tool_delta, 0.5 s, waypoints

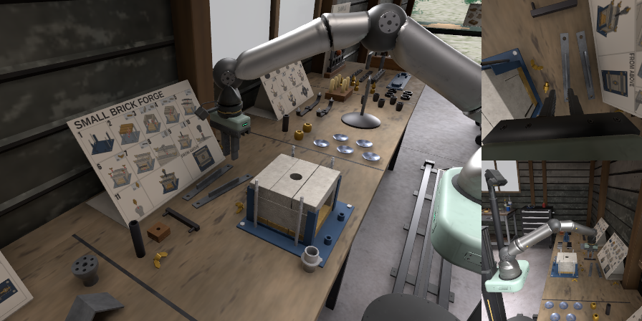R -28 425 741, 1 100 0, -71 1 70, 23. Base. Camera 556, 0 52 86, 100 0 0

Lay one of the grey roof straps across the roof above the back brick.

R504515552499501502500
